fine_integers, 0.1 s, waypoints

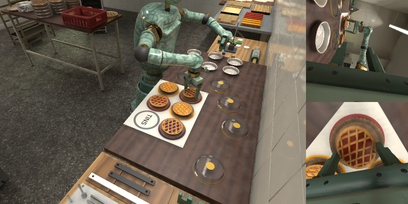R 457 -399 49, 2 1 -100, 87 -49 1, 86. L 512 114 138, 1 -100 0, -1 0 100, 46. Base. Camera 667 -1345 790, -33 67 -66, 89 45 0
45746,-39923,4942,27124,15794,250,8609,51189,11398,13838,15703,15,142,4579,0,0,0

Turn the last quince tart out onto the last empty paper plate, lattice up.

45817,-39984,4059,27090,15871,213,8458,51195,11430,13846,15769,28,102,4579,-1,-14,-2
